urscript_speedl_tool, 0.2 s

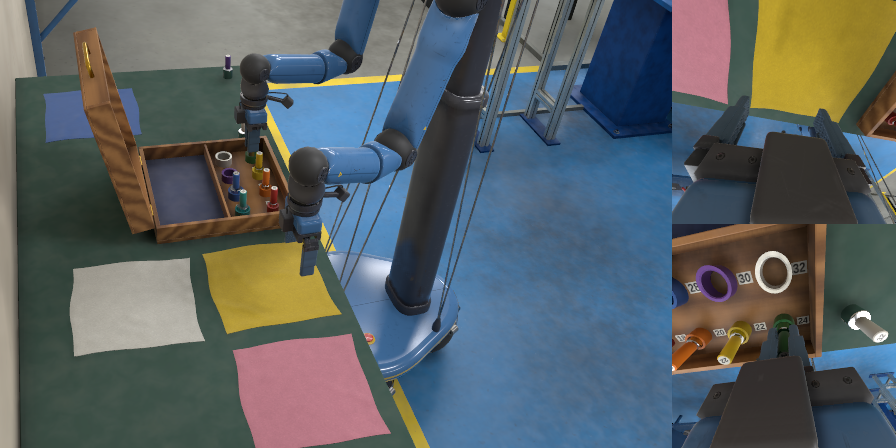R -99 1100 1614, 0 100 0, -34 0 94, 16. L 39 1031 1129, 0 100 0, -35 0 94, 94. Base. Camera 1162, 7 64 77, 99 -11 0

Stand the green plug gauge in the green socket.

speedl(in_tool([0.001, 0.000, 0.028, 0.00, 0.00, 0.00]), a=5) # right
rq_move(255) # right
speedl(in_tool([0.000, 0.000, 0.000, 0.00, 0.00, 0.00]), a=5) # left
rq_move(0) # left
set_base([0.000, 0.000, 0.00])
